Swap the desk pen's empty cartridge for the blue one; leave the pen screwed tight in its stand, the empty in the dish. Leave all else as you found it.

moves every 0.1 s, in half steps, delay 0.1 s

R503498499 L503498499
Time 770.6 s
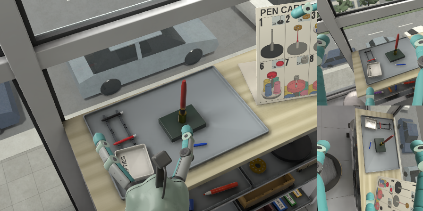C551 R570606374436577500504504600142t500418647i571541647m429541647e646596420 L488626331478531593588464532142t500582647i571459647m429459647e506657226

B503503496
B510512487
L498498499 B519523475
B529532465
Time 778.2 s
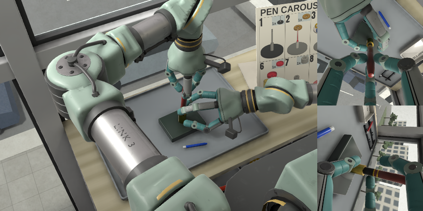C551 R511685399406534506474419552039t500472647i524514646m476514646e636656390 L510665402500600500502500400013t500516647i512493647m488493647e463604350

Lt500493496i489506494m511506494
Lt500489494i483509490m517510490
L499496497t500488493i482510489m517510489
hold
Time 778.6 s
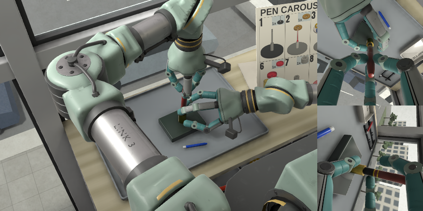C551 R511686399406534506474419552039t500472647i524514646m476514646e636656390 L510665402500600500502500400010t500514646i511494647m489494647e463604350

Li484509490m516510490
hold
L501496498m515510490
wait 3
R499498497t500506499i496498500m504498500
R499500497
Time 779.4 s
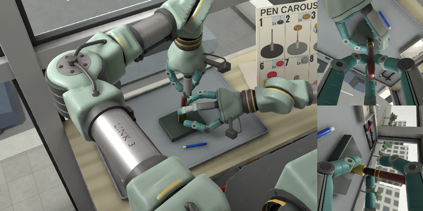C551 R511685399406534506474419552039t500472647i524514646m476514646e636656390 L510664402500600500502500400009t500514646i510495646m490494646e464603350

Rt500505500i496498500m504498500
Rt500504500i496498500m499500500
Rt500504500i496498500m499500500
Rt500505500i496497500
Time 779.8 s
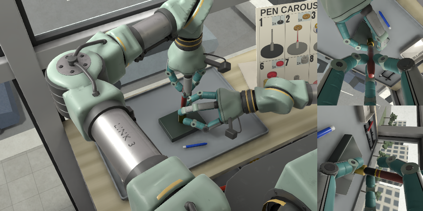C551 R511686400406534506474419552030t500479646i519511646m479513647e636656390 L510664402500600500502500400009t500514646i510495646m490494646e464603350

Rt500504500i496497500
R501498498t500504500i496497500
Rt500504500i496498500
Rt500504500i496498500
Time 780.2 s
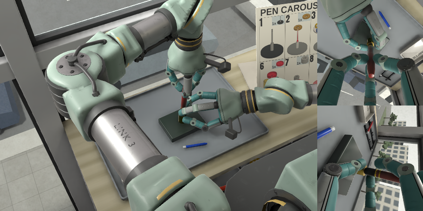C551 R511686400406534506474419552023t500484646i515508647m478513647e636656390 L510664402500600500502500400009t500514646i510495646m490494646e464603350

Rt500504500i496498500
Rt500504500i496497500
Rt500504500i496497500
Rt500504500i496497500
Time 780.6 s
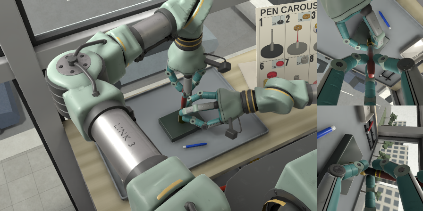C551 R511686400406534506474419552016t500489646i510506647m478513647e636656390 L510664402500600500502500400009t500514646i510495646m490494646e464603350

Rt500504500i495498500
Rt500505500i495498500
Rt500502499i497498498m503498499
Rt500507496i491494494m510494496
